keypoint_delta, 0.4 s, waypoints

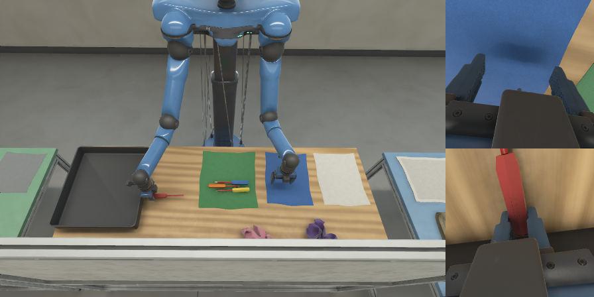R -372 1247 490, 0 100 0, 3 0 -100, 24. L 332 1219 568, 0 100 0, -100 0 0, 94. Base. Camera 1278, 1 84 54, 100 -1 0

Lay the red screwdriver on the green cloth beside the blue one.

R547465516501500477499501524 L500500500 B500500500
